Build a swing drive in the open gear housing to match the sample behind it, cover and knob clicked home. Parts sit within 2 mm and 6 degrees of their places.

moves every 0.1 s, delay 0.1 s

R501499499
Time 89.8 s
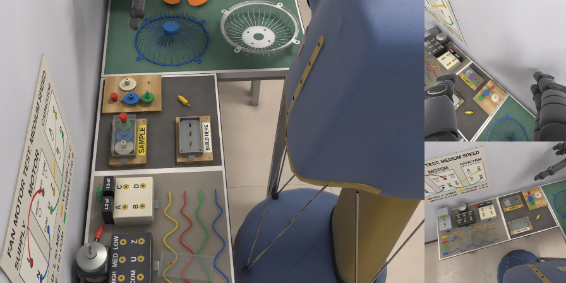C552 R444688501449577462434493575152t500408677i515590678m485590678e498648635

B495502500
B484508500
B470515500
B461519500
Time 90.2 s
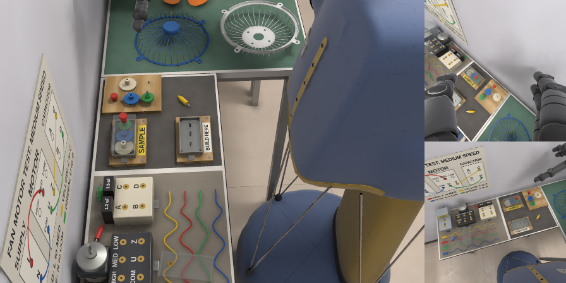C552 R448689499449577462434493575152t500408677i515590678m485590678e501648633

B459520500
B466517500
B478511500
hold
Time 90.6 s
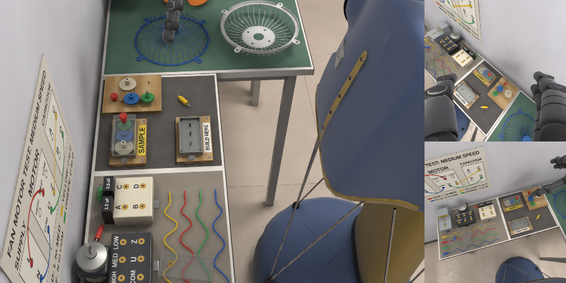C552 R465688489449577463434492575152t500408677i515590678m485590678e517648625

R497501501
hold
hold
hold
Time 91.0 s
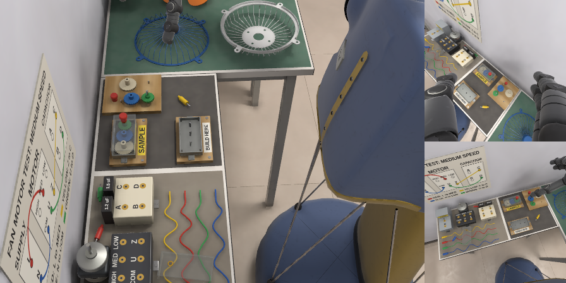C552 R464689490449577462434493575152t500408677i515590678m485590678e519649624

hold
hold
hold
R501501500498504498500t500507500i500493500m500493500e508497504
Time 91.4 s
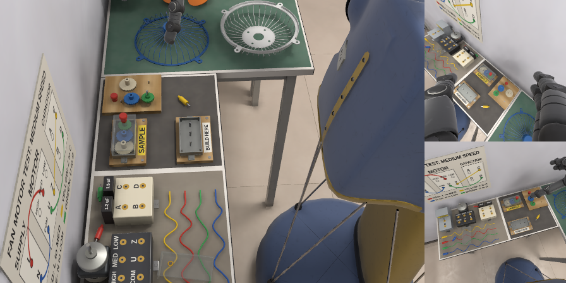C552 R465688489449577462434493575152t500408677i515590678m485590678e519649624

R501504501497508495500t500512500i500488500m500488500e512490506
R501506502495510493500t500511500i500489500m500489500e514489505
R501507503494512491500t500509499i500490499m500490499e514490506
R500509505494514490500t500507499i500489499m500489499e515487506
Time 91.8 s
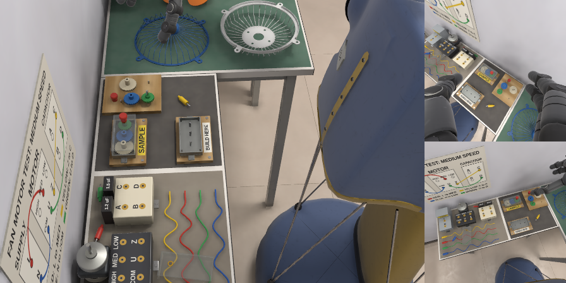C552 R465691490451579464443502582135t500421677i515577679m485577679e522644624

R500510505494516489500t500506500i500489500m500489500e513487505
R500511505493518488500t500506500i500488500m500488500e512488503
R500512504493519488500t500507500i500488500m500488500e508491502
R499513505493521488500t500508500i500488500m500488500e502498501
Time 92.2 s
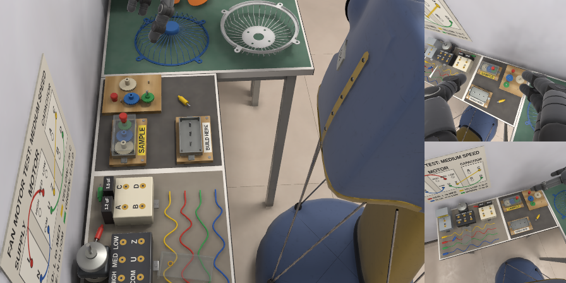C552 R464696493456584467467520592112t500429677i515563678m485563678e526637625

R498514506493522487500t500508500i500488500m500488500
R497515507493524486500t500509500i500488500m500488500e497505501
R497515507493525486500t500509500i500488500m500488500e502495499
R497515506493526486500t500510500i500488500m500488500e501494498
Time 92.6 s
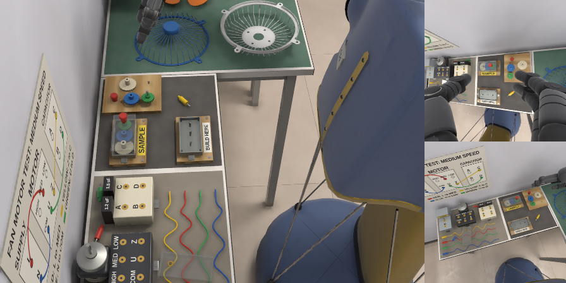C552 R463703497463588471505533594086t500439677i515548678m485548678e525637624

R497515506494527486500t500510500i500488500m500488500e496500498
R496517507495528486500t500510500i500488500m500488500e494502498
R495518507495529486500t500512500i500488500m500488500e498494496
R495517507496530487500t500512500i500488500m500488500e497493496
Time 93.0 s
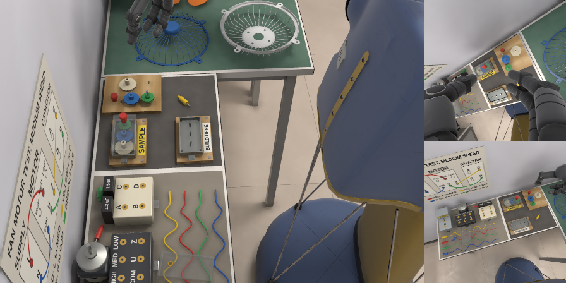C552 R461711500471592475549536579059t500452677i515533678m485533678e523635622

R496516507496530488500t500512500i500488500m500488500e493500494
R495517507497530488500t500512500i500495500m500495500e493497494
R494517508498530488500t500512500i500495500m500495500e494491491
R493516507498530488500t500512500e493495492
